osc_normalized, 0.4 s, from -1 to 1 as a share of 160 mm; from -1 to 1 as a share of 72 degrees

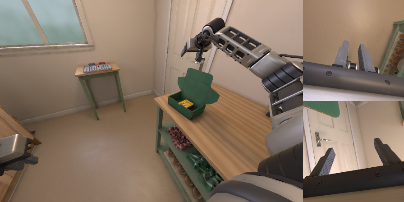R 582 -557 360, 74 -35 -58, 42 91 0, 84. L 417 219 159, 30 -1 -95, 0 -100 1, 22. Base. Head -29 36. Camera 119 -42 484, 71 -39 -58, -48 -88 0

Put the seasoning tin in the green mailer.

[0.000, 0.000, 0.000, 0.000, 0.000, 0.000, -0.53, 0.000, 0.000, 0.000, 0.000, 0.000, 0.000, 0.60, -0.455, -0.002, 0.015, 0.000, 0.000]
